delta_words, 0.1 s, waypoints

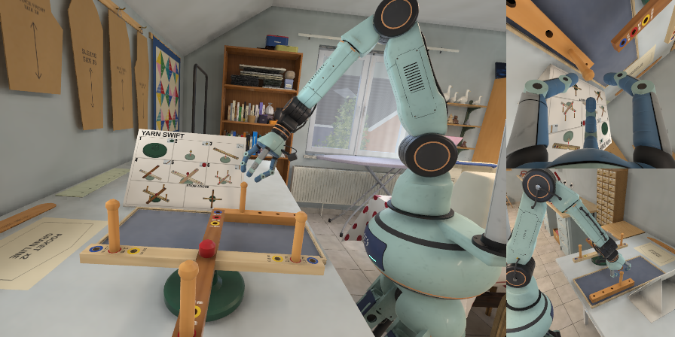R 9 190 767, -52 83 -21, -77 -56 -30, 45, tips 0 -30 146, 26 15 146, -26 16 146. Base. Camera 1212, 2 22 98, 100 -8 0

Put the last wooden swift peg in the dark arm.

R left 14 down 32 near 5 close 14t500508500i493496500m505497500 B500500500
